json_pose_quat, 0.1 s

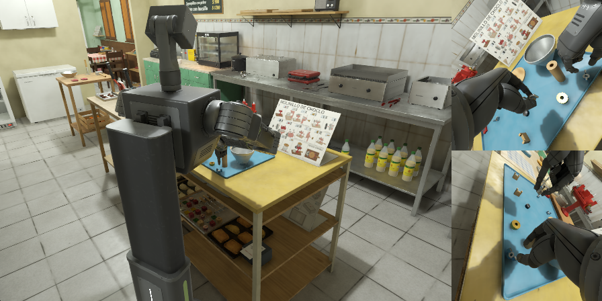R 503 131 67, 0 0 -100, 81 59 0, 11, tips 12 22 104, 13 56 105, 5 36 62, -8 34 56, -18 33 50. L 570 243 131, 0 0 -100, -78 63 0, 3, tips 15 -28 105, 15 -49 105, 5 -38 52, -9 -36 47, -18 -35 43. Base. Camera -648 -621 765, 77 48 -42, 51 -86 -3
{"right": {"position": [0.503, 0.131, 0.067], "rotation": [0.001, 0.453, 0.891, -0.001], "gripper": 0.011, "thumb": [0.012, 0.022, 0.104], "index": [0.013, 0.056, 0.105], "middle": [0.005, 0.036, 0.062], "ring": [-0.008, 0.034, 0.056], "little": [-0.018, 0.033, 0.050]}, "left": {"position": [0.570, 0.243, 0.131], "rotation": [0.002, 0.430, -0.903, 0.001], "gripper": 0.003, "thumb": [0.015, -0.028, 0.105], "index": [0.015, -0.049, 0.105], "middle": [0.005, -0.038, 0.052], "ring": [-0.009, -0.036, 0.047], "little": [-0.018, -0.035, 0.043]}, "base": [0.000, 0.000, 0.000]}

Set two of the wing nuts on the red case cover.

{"right": {"position": [0.503, 0.131, 0.039], "rotation": [0.001, 0.454, 0.891, -0.001], "middle": [0.005, 0.036, 0.063], "little": [-0.018, 0.033, 0.051]}, "left": {"gripper": 0.000, "thumb": [0.016, -0.046, 0.099], "index": [0.016, -0.034, 0.099]}}
